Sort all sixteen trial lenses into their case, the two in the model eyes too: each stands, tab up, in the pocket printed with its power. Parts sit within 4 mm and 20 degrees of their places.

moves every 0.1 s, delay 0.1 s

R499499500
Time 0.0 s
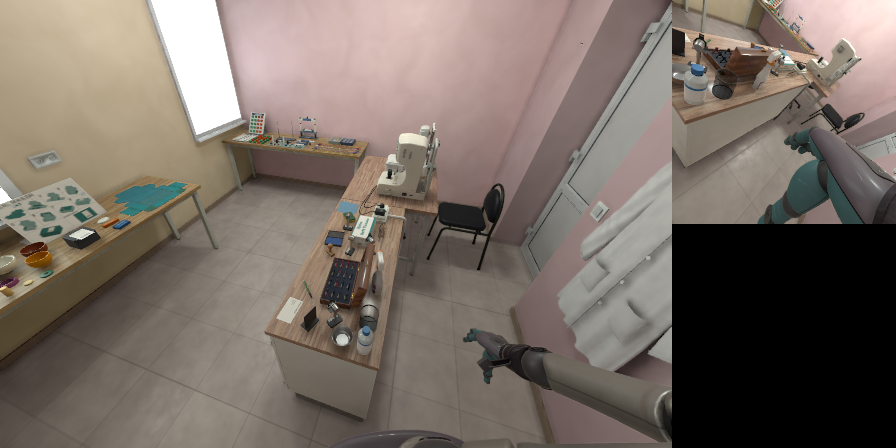C537 R603693335500600500495500600096t515488623i521606624m504606625r487607622l472604602e604572254 E497537

E500510
E500533
E500558
R499500499 E500570
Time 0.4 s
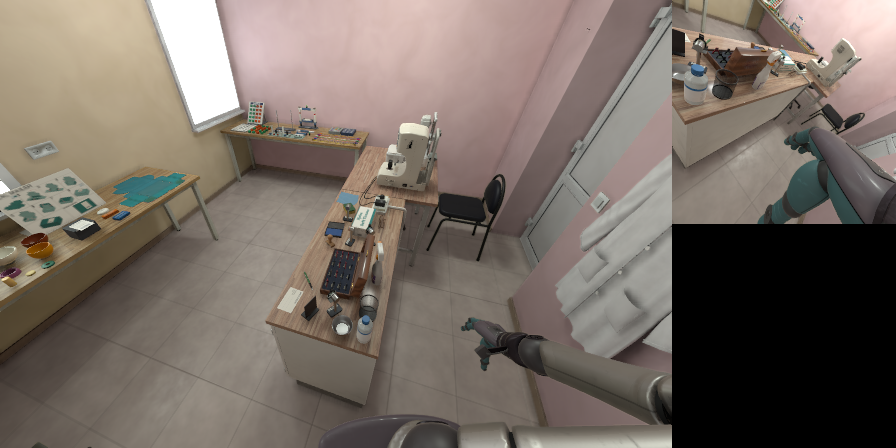C539 R603692336500600500495500600096t515488623i521606624m504606625r487607622l472604602e604571255 E497541

E500559
hold
hold
hold
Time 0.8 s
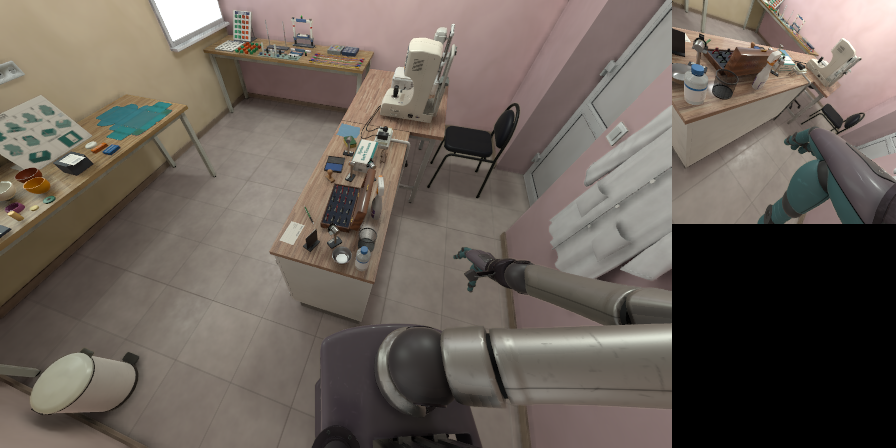C553 R608689339500600500495500600096t515488623i521606624m504606625r487607622l472604602e610568258 E497554

hold
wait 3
B500502499
B501507498
B503514495
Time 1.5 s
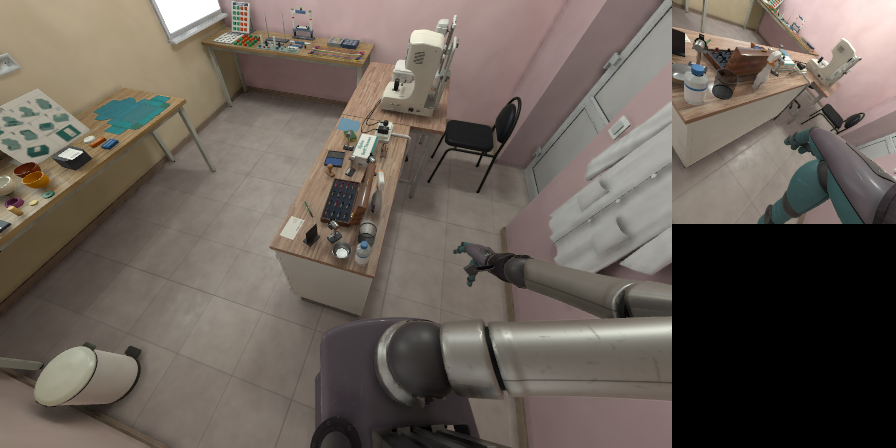C555 R603687339500600500496500600096t515488623i521606624m504606625r487607622l472604602e603565258 E497554

B505521492
B507528489
B509535487
B510542485
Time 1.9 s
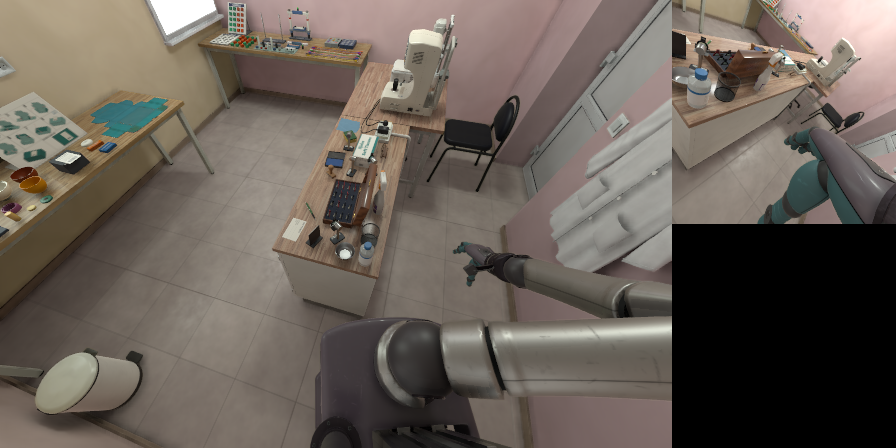C555 R610687343500600500495500600096t515488623i521606624m504606625r487607622l472604602e610566262 E497554

B511547482
B512552480
B514557478
B515562477
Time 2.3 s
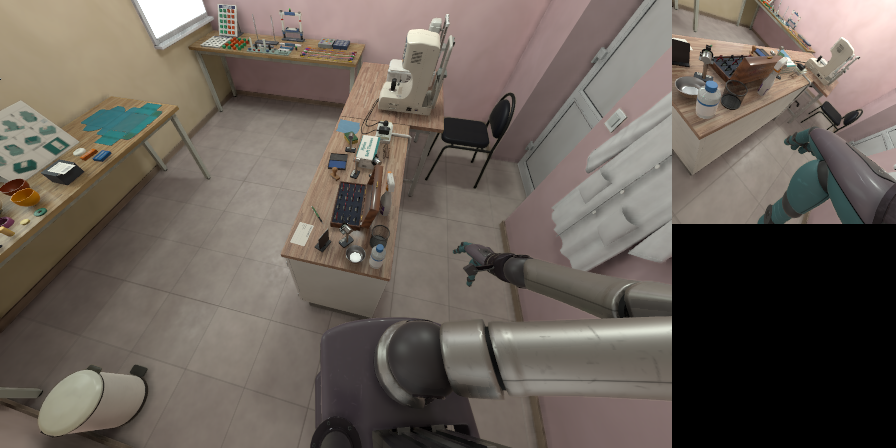C554 R608683341500600500496500600096t515488623i521606624m504606625r487607622l472604602e609562260 E497554

B516566476
B517569475
B518571473
B518573472
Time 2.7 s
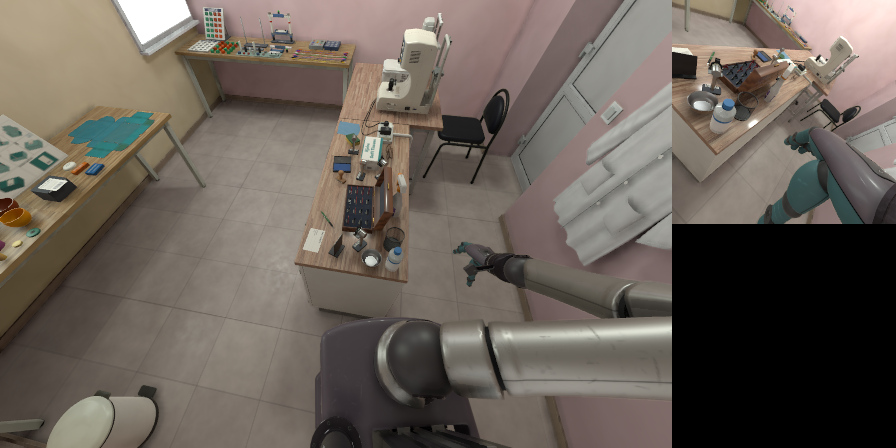C554 R604686334500600500496500600096t515488623i521606624m504606625r487607622l472604602e605565253 E497554

B518574472
B518575472
B519575472
B519574472
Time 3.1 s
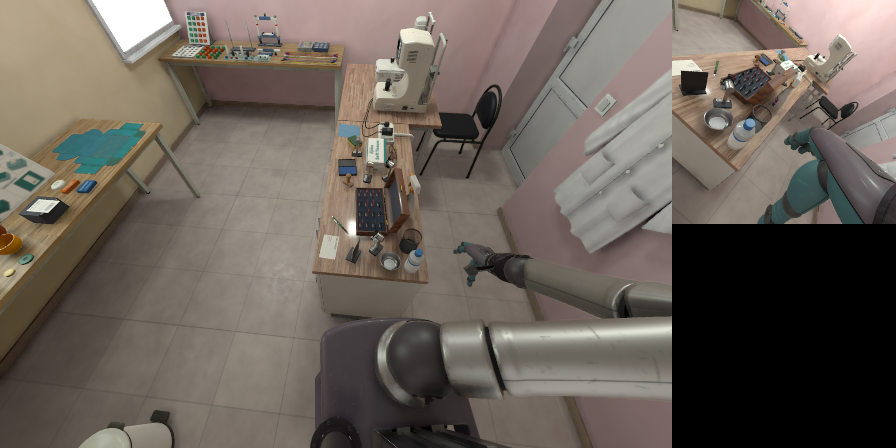C555 R606688339500600500496500600096t515488623i521606624m504606625r487607622l472604602e606566258 E497554

B518572473
B517570473
B516568475
B516564476
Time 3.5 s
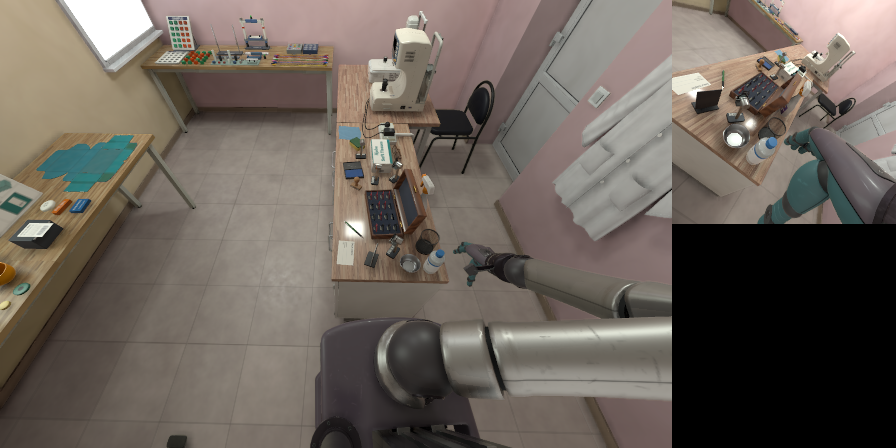C555 R607689336500600500495500600096t515488623i521606624m504606625r487607622l472604602e605567255 E497554

B515560478
B514555479
B512550481
B510544483
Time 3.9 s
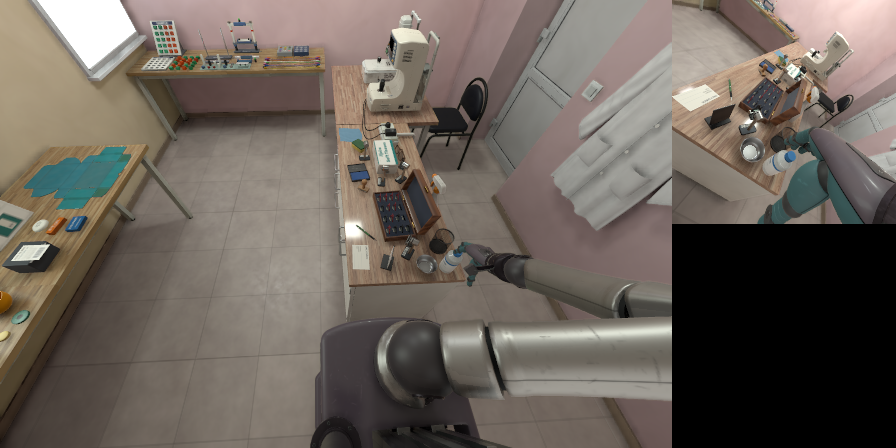C554 R605688338500600500495500600096t515488623i521606624m504606625r487607622l472604602e606567257 E497554

B508538486
B507531488
B506524491
B504518493
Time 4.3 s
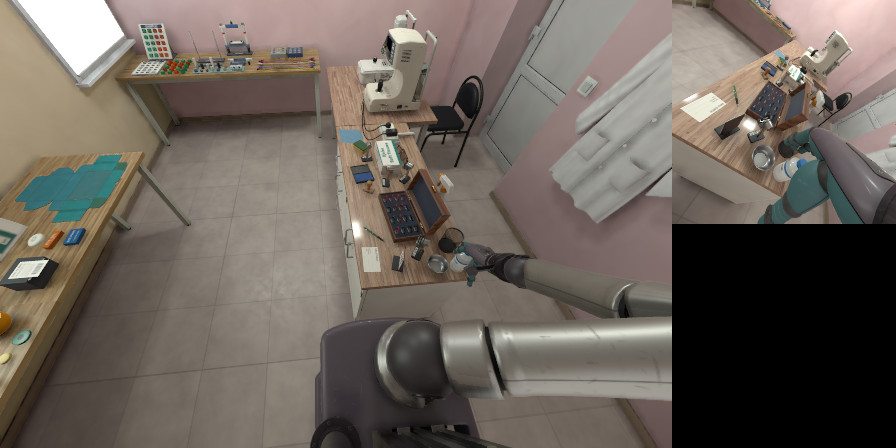C555 R607687340500600500495500600096t515488623i521606624m504606625r487607622l472604602e609566258 E497554

B502511496
hold
B500503495
B500507489
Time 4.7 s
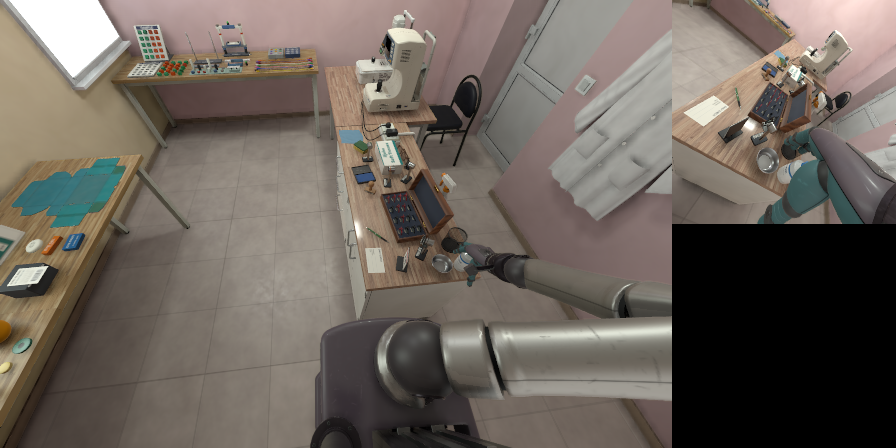C555 R609687340500600500494500600096t515488623i521606624m504606625r487607622l472604602e611566259 E497554

B501514480
B501519473
B501524466
B501528459
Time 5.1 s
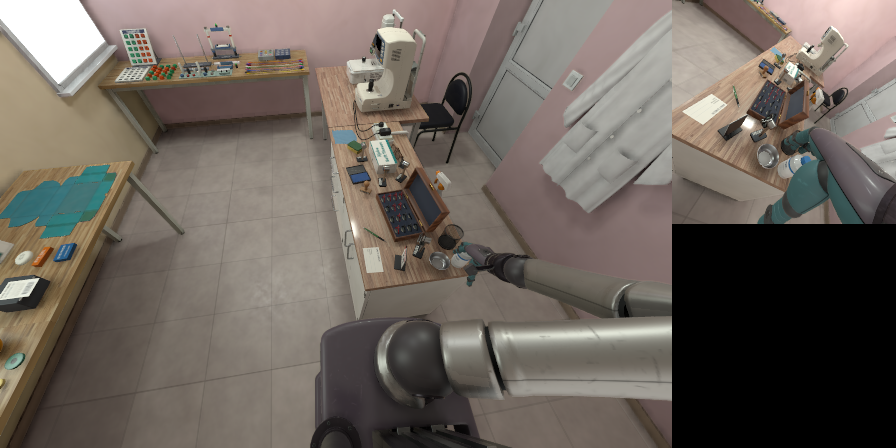C554 R606686338500600500497500600096t515488623i521606624m504606625r487607622l472604602e604564256 E497554

B501533452
B502537445
B502541439
B503544434
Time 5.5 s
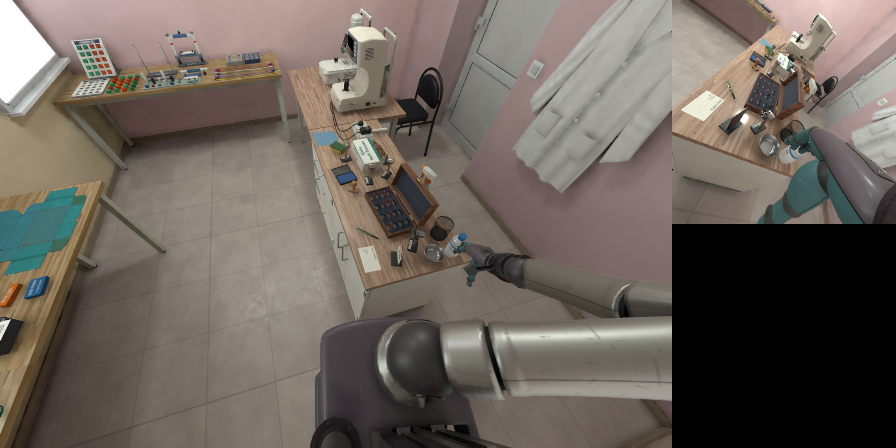C553 R603686338500600500499500600096t515488623i521606624m504606625r487607622l472604602e601564256 E497554

B503547429
B504550425
B504553421
B504556418
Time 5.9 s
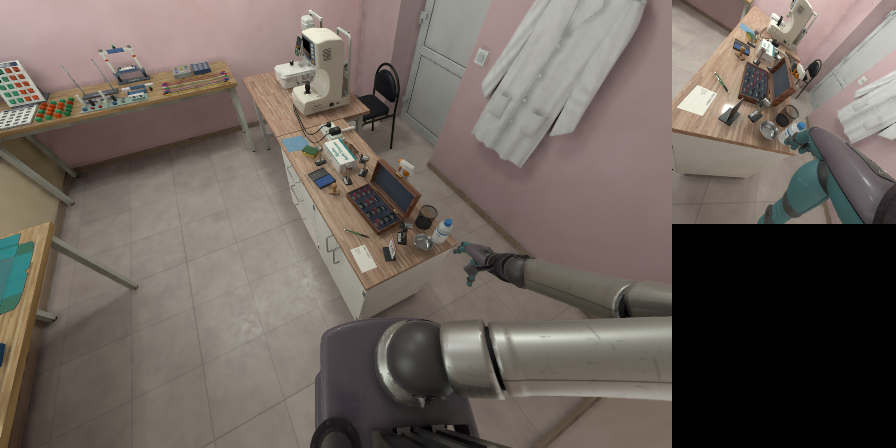C555 R610686338500600500496500600096t515488623i521606624m504606625r487607622l472604602e610564257 E497554

B504557415
B505558413
B505559411
B505560410
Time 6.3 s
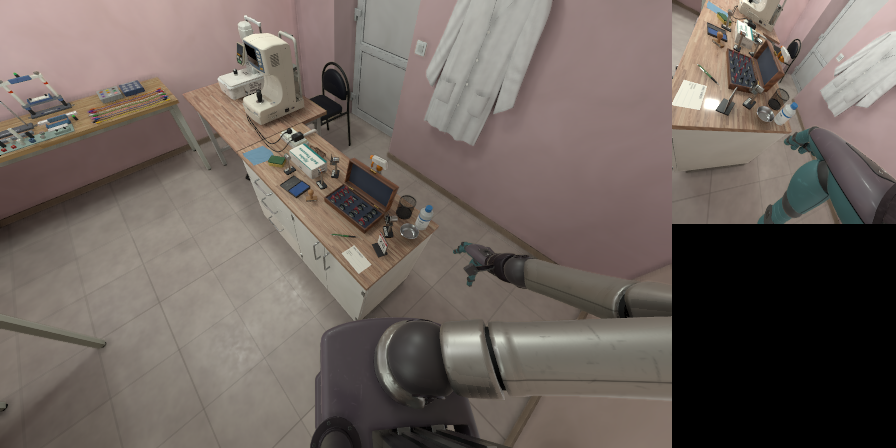C554 R604685339500600500499500600096t515488623i521606624m504606625r487607622l472604602e602564258 E497554

B505560410
B505560411
B505559413
B504557415
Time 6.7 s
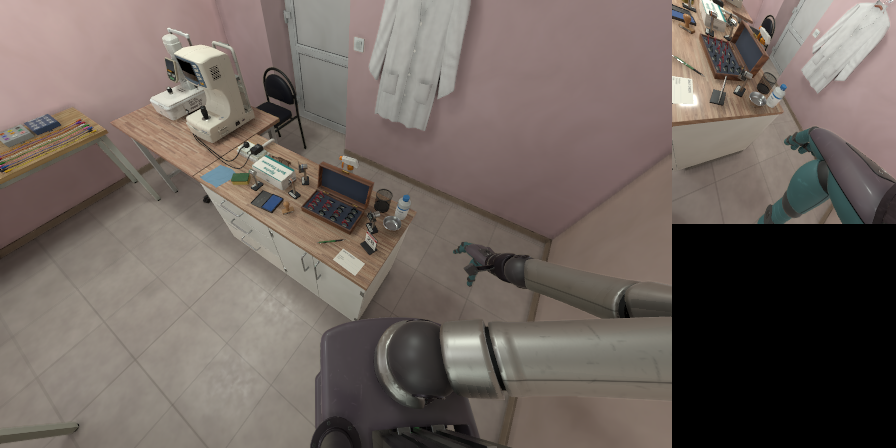C554 R608687339500600500498500600096t515488623i521606624m504606625r487607622l472604602e607566258 E497554

B504555417
B504553420
B504551424
B503548429
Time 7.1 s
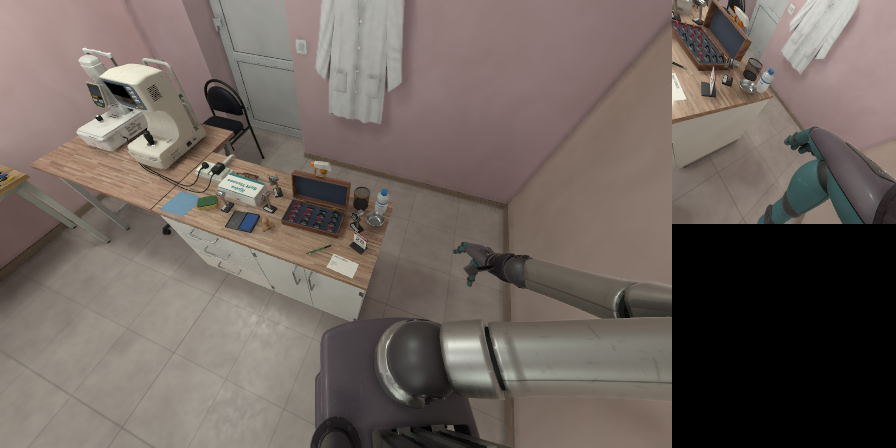C554 R607692335500600500498500600096t515488623i521606624m504606625r487607622l472604602e606571254 E497554

B503545434
B502541439
B502537444
B501533451
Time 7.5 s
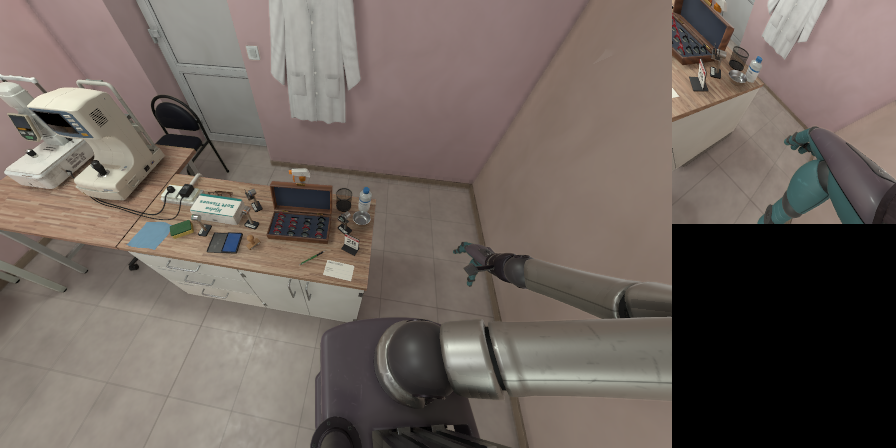C555 R606690337500600500496500600096t515488623i521606624m504606625r487607622l472604602e605569254 E497554

B501528458
B501524465
B501519472
B500514479
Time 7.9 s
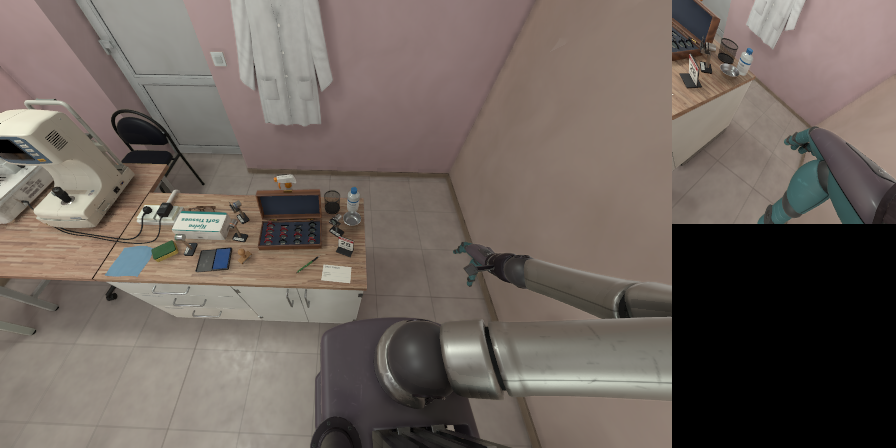C554 R610686339500600500495500600096t515488623i521606624m504606625r487607622l472604602e610565257 E497554

B500508487
B500504494
B500505499
B500510500
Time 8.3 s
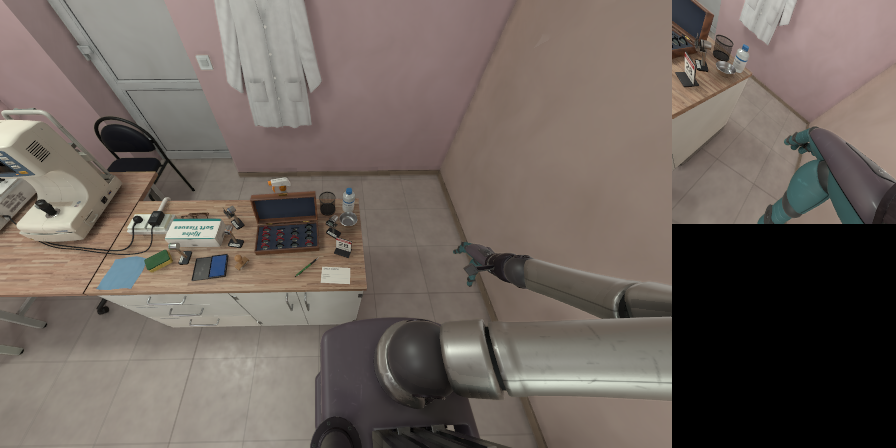C555 R607686338500600500496500600096t515488623i521606624m504606625r487607622l472604602e608565257 E497554

B500519500
B500528500
B500536500
B500543500
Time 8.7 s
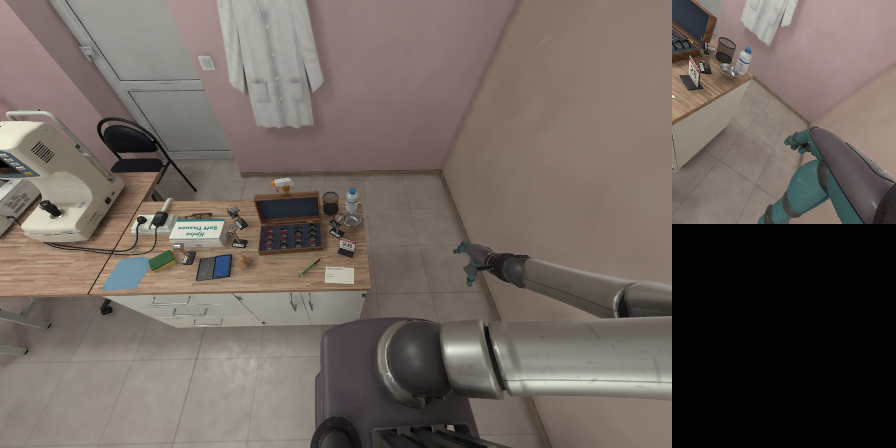C555 R601687340500600500494500600096t515488623i521606624m504606625r487607622l472604602e603566258 E497554

B500549500
B500555500
B500560500
B500565500
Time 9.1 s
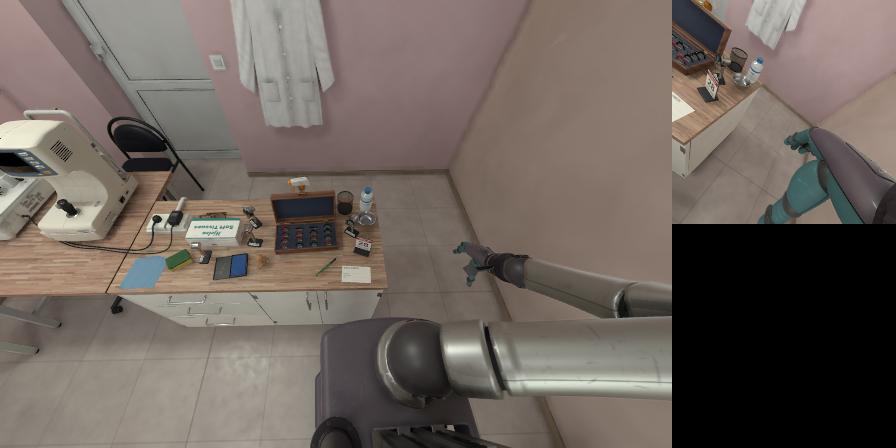C554 R607686341500600500494500600096t515488623i521606624m504606625r487607622l472604602e606564259 E497554

B500569500
B500572500
B500575500
B500576500
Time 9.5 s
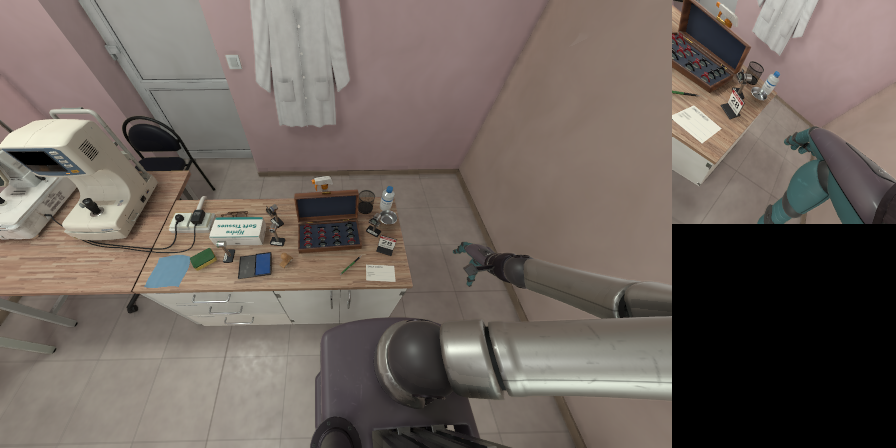C554 R601685341500600500497500600096t515488623i521606624m504606625r487607622l472604602e601563259 E497554

B500576500
B500575500
B500574500
B500572500
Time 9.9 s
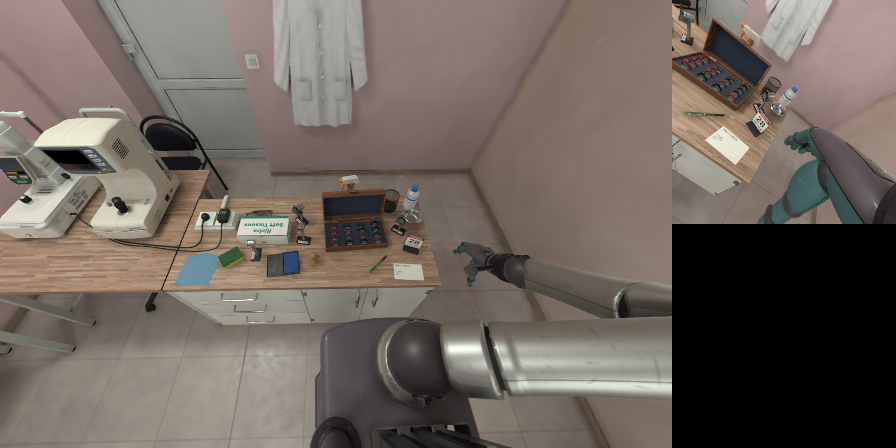C555 R608688340500600500495500600096t515488623i521606624m504606625r487607622l472604602e609567259 E497554

B500569499
B500565499
B500560500
B500555500
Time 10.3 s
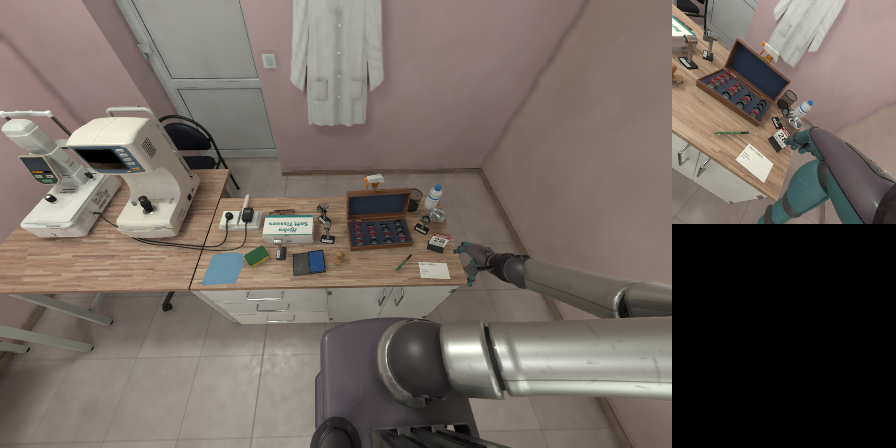C555 R607688338500600500496500600096t515488623i521606624m504606625r487607622l472604602e604567257 E497554

B500548500
B500542500
B500534500
B500527500
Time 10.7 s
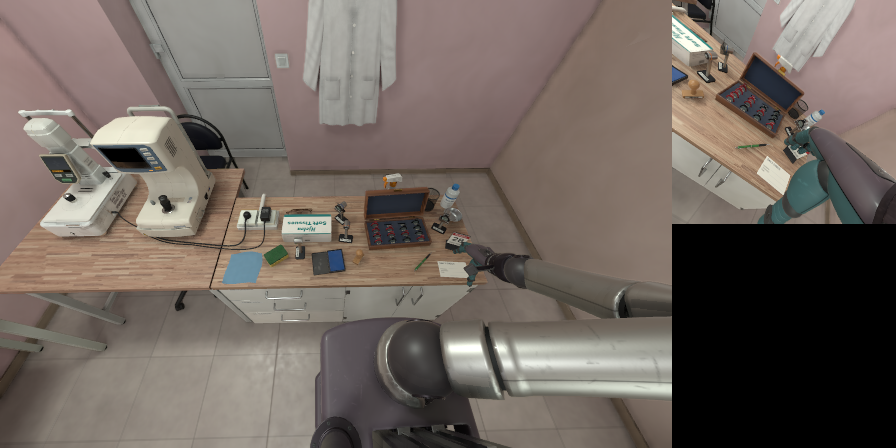C554 R607687341500600500495500600096t515488623i521606624m504606625r487607622l472604602e609566260 E497554

R501500500 B500518500
B500511500
hold
hold
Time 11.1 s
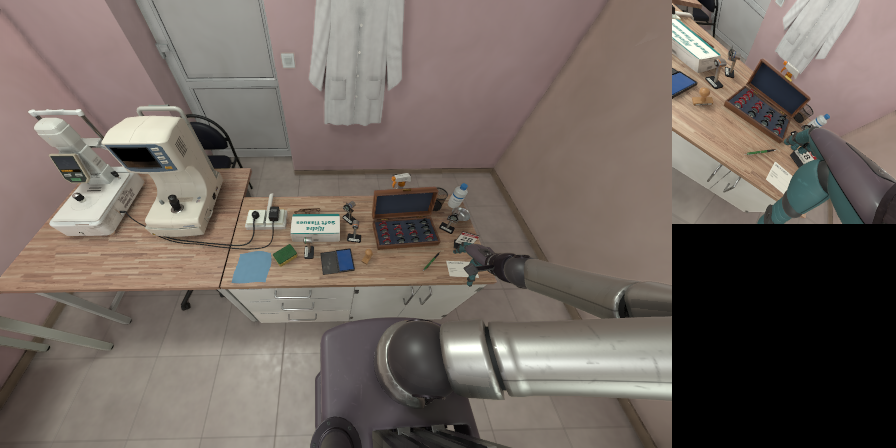C554 R608687340500600500495500600096t515488623i521606624m504606625r487607622l472604602e609566259 E497554

hold
hold
hold
hold
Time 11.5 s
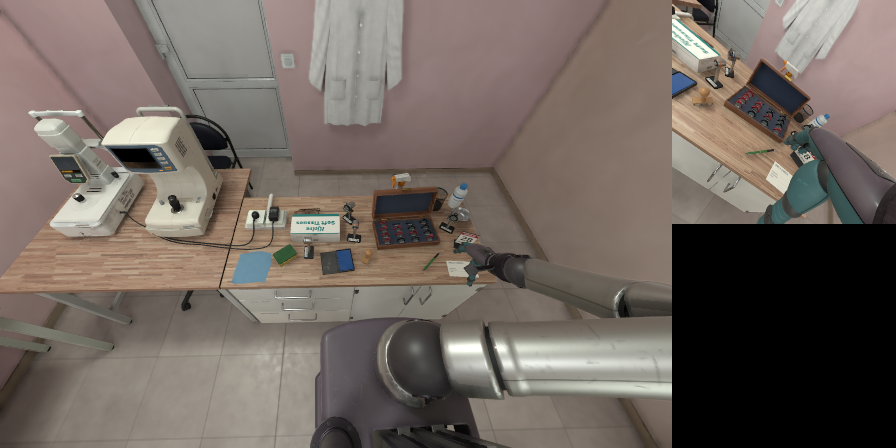C555 R606691336500600500495500600096t515488623i521606624m504606625r487607622l472604602e607570255 E497554

Ri499500500m500495500r500499500
Ri497500500m500471496r500482501l500495503
Ri495500500m501447477r501452490l503467506
Ri495500500m502447460r502438461l507440489
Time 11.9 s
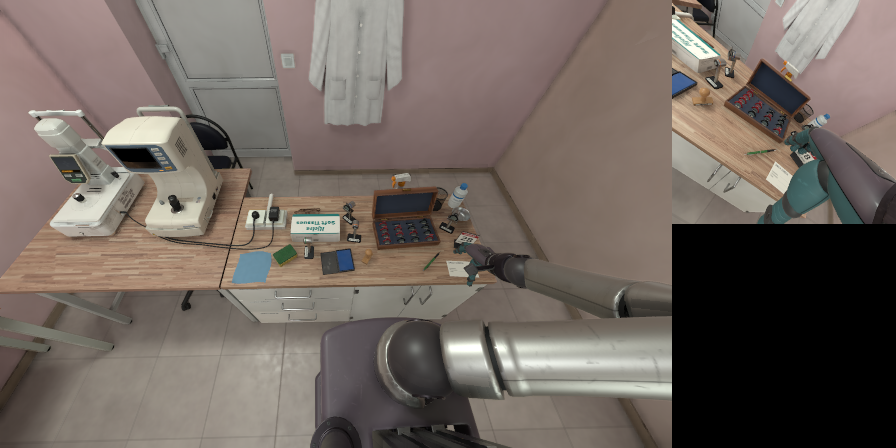C555 R606691336500600500495500600096t515488623i520606624m504597625r487602622l472603603e607570255 E497554

Rm502469455r502456449l507443460
Rm501489471r501482461l502470455
Rm500499489r501498480l500495471
Rm500499497l501501489
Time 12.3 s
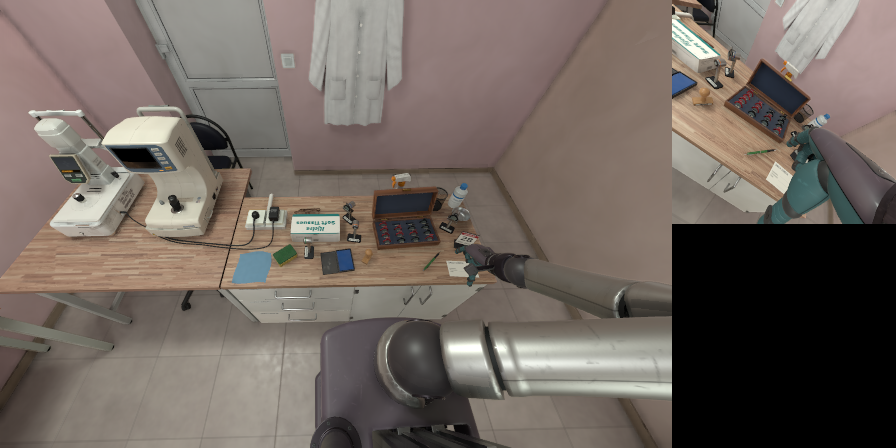C555 R606691336500600500495500600072t515488623i515605624m506545581r489541579l478539580e607570255 E497554

Rr500500496l501500495
Rt500502501i500496501r500500498l501500497
R499496502t500512502i500483502
R499492505t500512501i500483501
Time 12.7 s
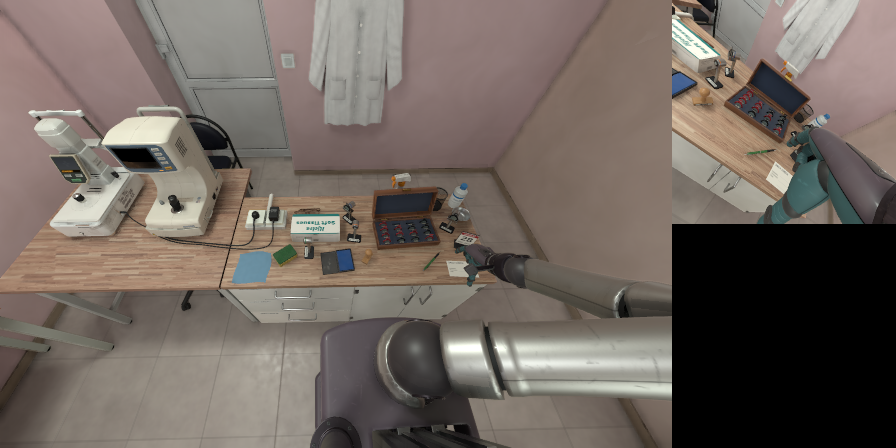C555 R606691336500600500495500600071t515488623i515604624m506543575r490540567l479539560e607570255 E497554

R500489516501501500500t500513500i500487500
R500488529t500508500i500489500
R501490545502502500500i500487500
R501494558502502500500t500503498i500488500
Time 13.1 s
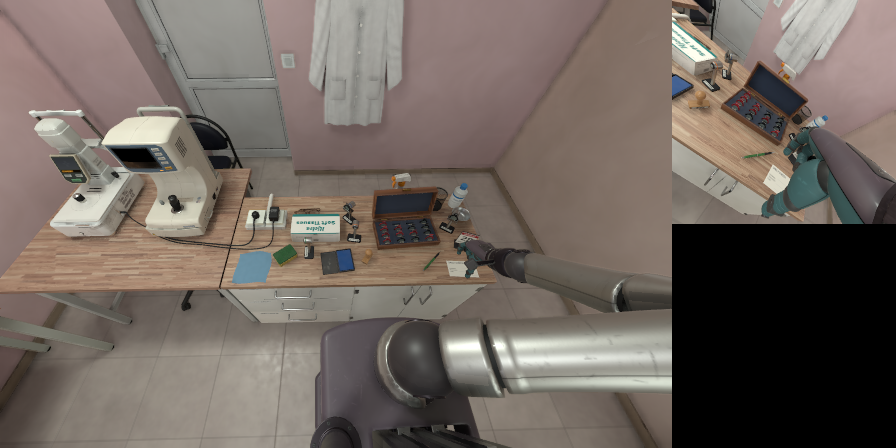C555 R606689339500600500495500600048t515502627i515587625m506543575r490540566l479539560e606568258 E497554

R502499566503502500500t500509500i500488500
R502504570503502500500t500511500i500488500
R502509570503503500500t500511500i500488500
R501513570503503500500t500510500i501489500
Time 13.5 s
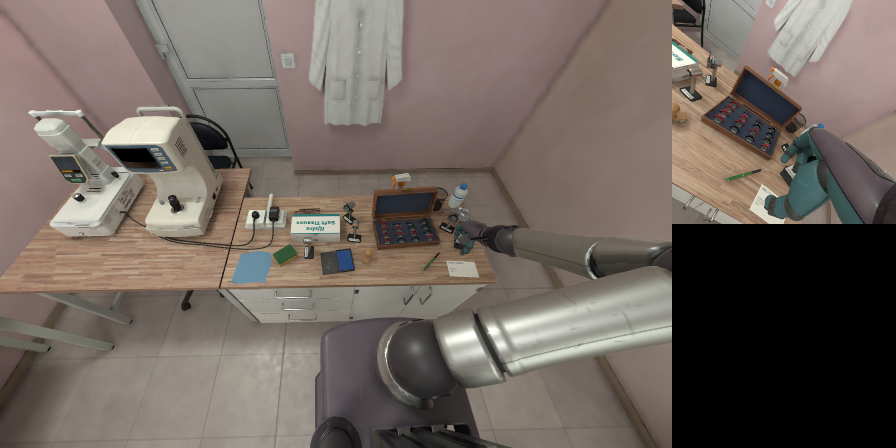C555 R609683362500600502497498600033t515509625i515572626m506543575r490540566l479539560e608565279 E497554

R502518568503503500500t500510500i501494500
R502522567t500511500i500496500
R502527562503502500500t500512500
R501530557503502499500t500507500i500498500
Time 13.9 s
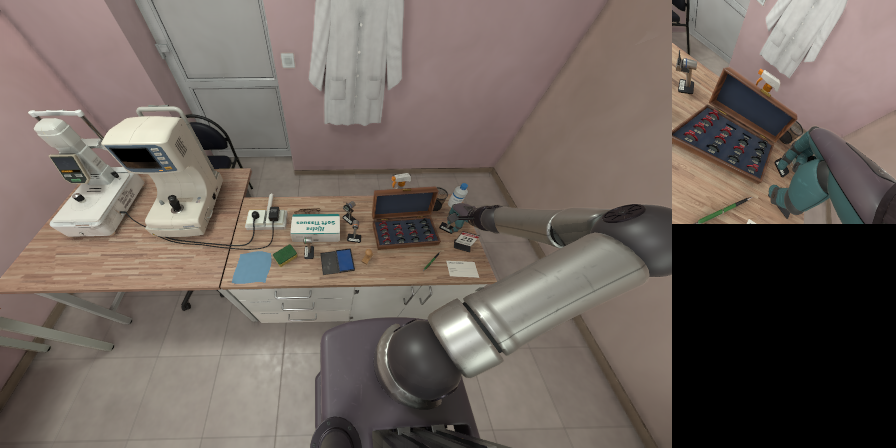C555 R610689387499600505500495600013t515524625i516560626m506543575r490540566l479539560e607574298 E497554

R501534547t501511497i502488496m500500498r500500499l500500499
R501535537502502499500t500505500i500501500m500501500r500501500l501500500
R500534525t500510497i501492497m500500499r500500499l500500499
R500530516t499497501i499507502
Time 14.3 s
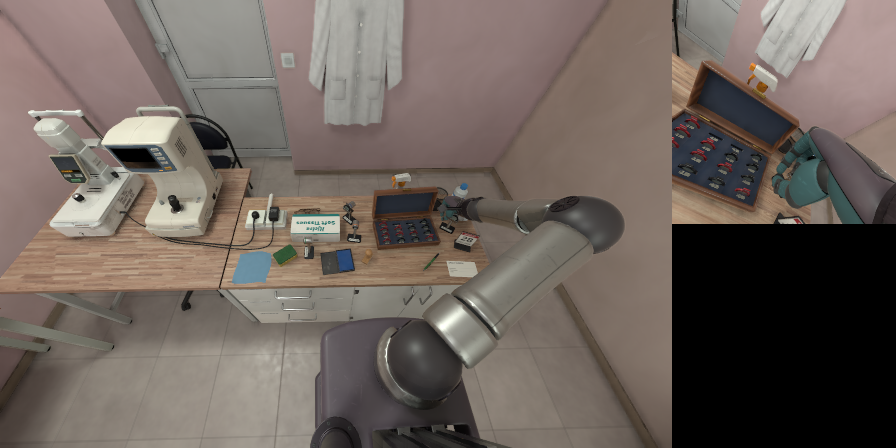C555 R610699404499600507502493600000t516535623i517552624m506543573r490540566l479539559e605586312 E497554

R500524508t499498501m500500501r500500501l500500501
R500517503m500500501r500500501l500500501
hold
R499504499
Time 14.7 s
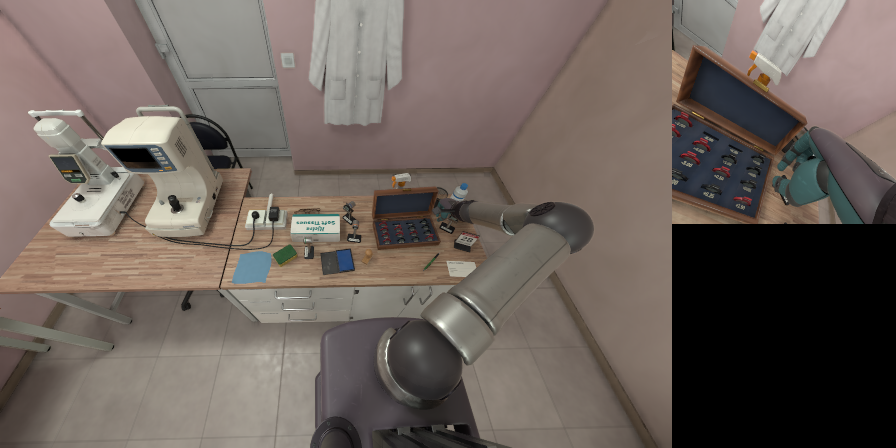C555 R611708409499600508503492600002t515534624i516558626m506544574r490540566l479539560e605596316 E497554

hold
hold
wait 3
R499498499
R498498498
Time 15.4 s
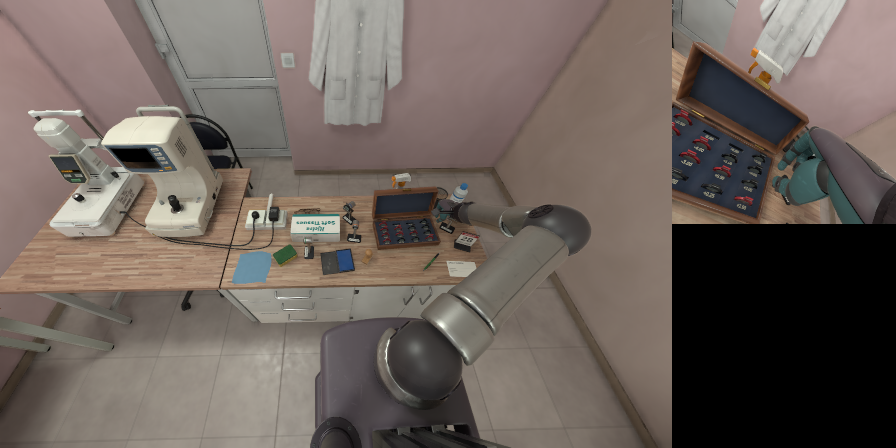C555 R611710409500600508503492600002t515534625i516559626m506544575r490540566l478539560e605597316 E497554

hold
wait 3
R500498499
hold
hold
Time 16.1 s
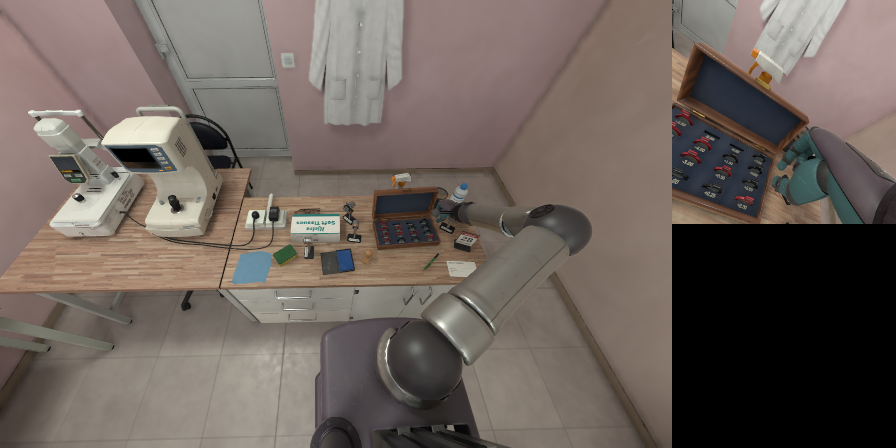C555 R610709409500600508503492600002t515534625i516559626m506544575r490540566l478539560e605597316 E497554

Re498500501
hold
Re497501501
Re497501500
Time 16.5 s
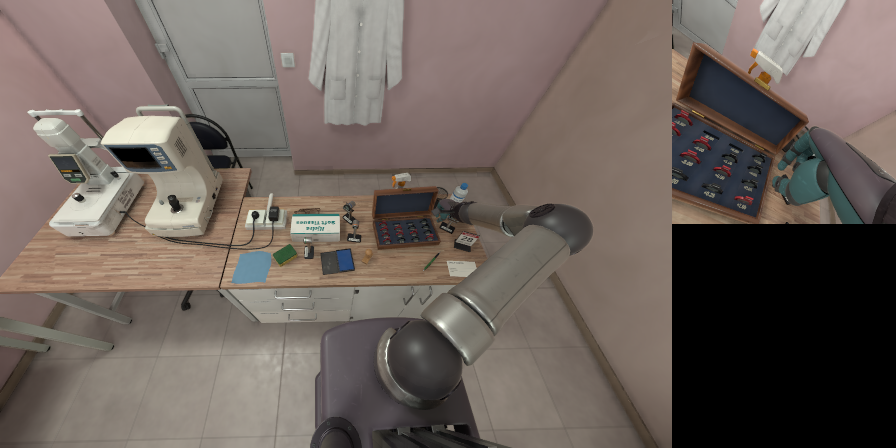C554 R610709407500600508503492600002t515534625i516559626m506544575r490540566l478539560e605597314 E497554

Re496501500
Re496501500
R499498499e495501500
Re495501500
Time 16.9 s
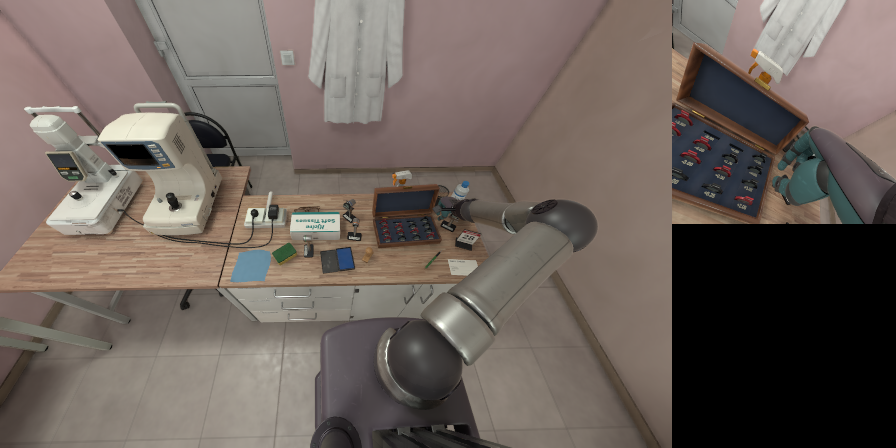C555 R608704404500600508503492600002t515534625i516559626m506544575r490540566l478539560e602592311 E497554

Re494502499
Re494502499
Re493503499
Re493503499
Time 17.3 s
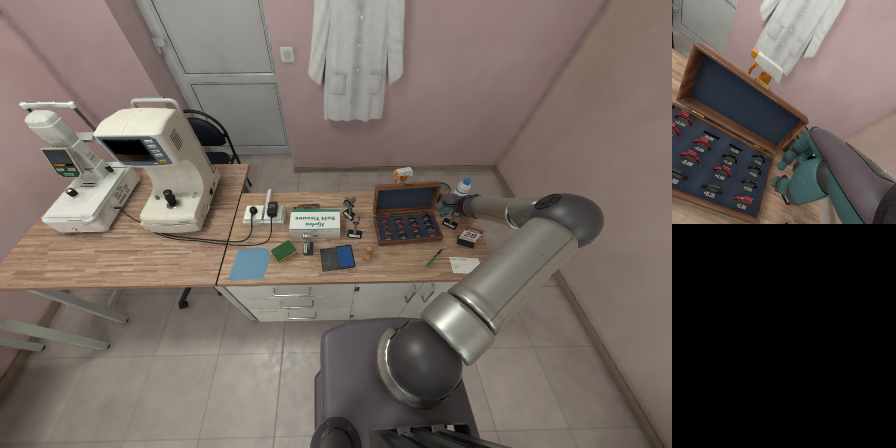C554 R610700407500600508504492600002t515534625i516559626m506544575r490540566l478539560e601588314 E497554

Re492503499
Re491504499
Re490504498
Re489505498
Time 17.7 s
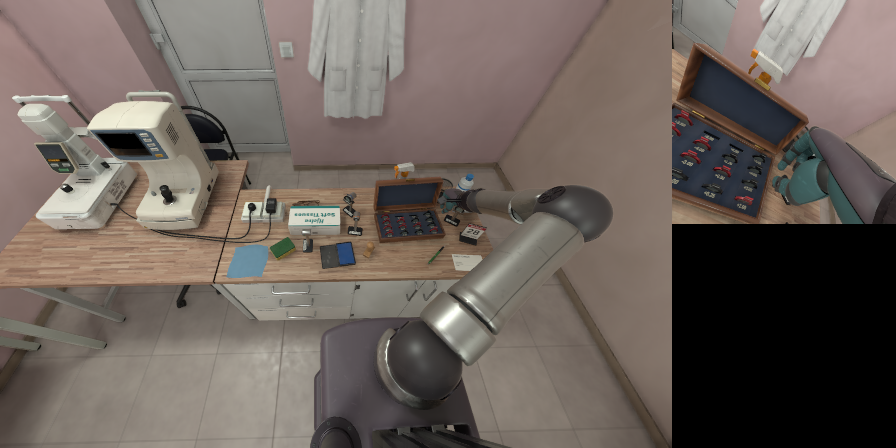C554 R609688412500600508503492600002t515534625i516559626m506544575r490540566l478539560e599578318 E497554

Re489506498
Re488506498
Re488507497
Re488508497
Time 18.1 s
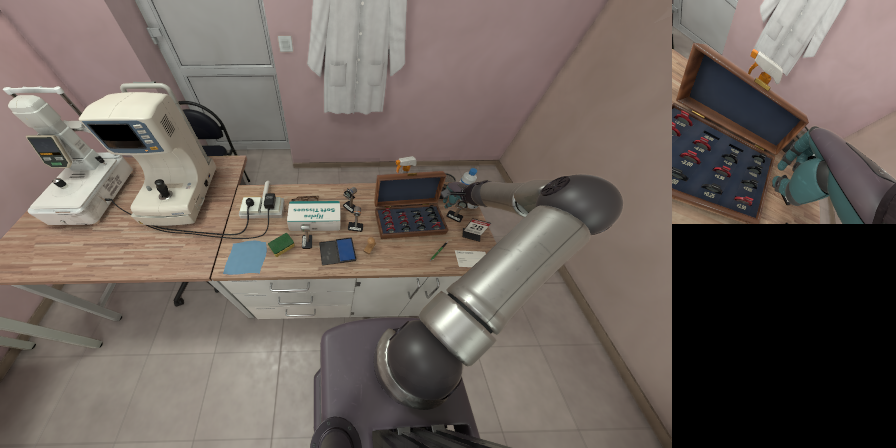C554 R607684410500600508503492600002t515534625i516559626m506544575r490540566l478539560e594575315 E497554

Re488508497
Re488508497
Re488508497
Re488509497
